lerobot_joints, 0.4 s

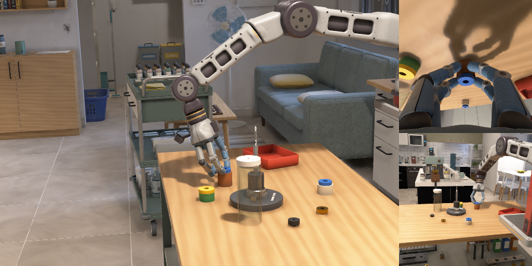R joints -7 73 51 12 75 117, 864 130 46, -34 17 -93, -43 -90 0, 10, tips 18 -15 144, 18 11 142, -18 23 146, -18 -22 146. Torso joints 536. Camera 1114 1885 572, -11 -97 -23, -99 12 -3
{"j1.pos": -6.7, "j2.pos": 73.4, "j3.pos": 51.1, "j4.pos": 12.2, "j5.pos": 74.8, "j6.pos": 117.2, "grip.pos": 8, "thumb_x.pos": 18.3, "thumb_y.pos": -14.5, "thumb_z.pos": 143.7, "index_x.pos": 18.4, "index_y.pos": 11.4, "index_z.pos": 142.4, "middle_x.pos": -18.4, "middle_y.pos": 22.5, "middle_z.pos": 146.1, "ring_x.pos": -18.4, "ring_y.pos": -22.0, "ring_z.pos": 146.2, "t1.pos": 536.0}

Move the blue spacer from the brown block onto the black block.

{"j1.pos": -7.1, "j2.pos": 69.8, "j3.pos": 52.9, "j4.pos": 11.5, "j5.pos": 76.6, "j6.pos": 117.5, "grip.pos": 8, "thumb_x.pos": 18.3, "thumb_y.pos": -14.5, "thumb_z.pos": 143.3, "index_x.pos": 18.4, "index_y.pos": 11.5, "index_z.pos": 142.3, "middle_x.pos": -18.4, "middle_y.pos": 11.1, "middle_z.pos": 142.3, "ring_x.pos": -18.4, "ring_y.pos": -10.7, "ring_z.pos": 142.6, "t1.pos": 536.0}
